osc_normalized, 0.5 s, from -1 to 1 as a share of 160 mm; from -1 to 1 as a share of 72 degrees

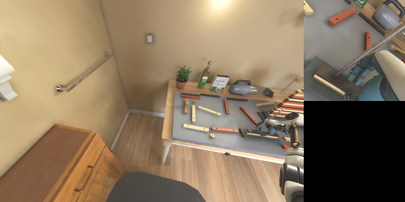R 551 -595 75, 1 1 -100, 100 3 1, 18, tips 15 28 125, 24 61 125, 6 61 125, -11 43 56, -22 42 51. Base. Head 12 42. Camera 93 11 675, 70 15 -70, 20 -98 -1

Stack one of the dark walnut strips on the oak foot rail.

[0.000, -0.003, 0.000, 0.000, 0.000, 0.000, 0.33, 0.001, -0.054, 0.002, 0.001, 0.063, 0.004, 0.001, 0.062, 0.004, -0.004, -0.007, 0.034, 0.000, -0.008, 0.024, 0.000, 0.000, 0.000, 0.000, 0.000]
